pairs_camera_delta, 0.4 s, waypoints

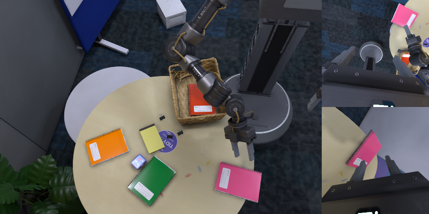R 323 189 1039, 25 93 26, 60 6 -79, 57. L 518 4 807, 6 47 88, -98 -12 14, 110. Camera 1879, -6 -47 -88

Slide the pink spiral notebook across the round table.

R: position x=-6 y=+41 z=-5 rotation rx=+1.7 ry=-29.5 rz=-7.3 grip=+37 | L: position x=+0 y=-1 z=+0
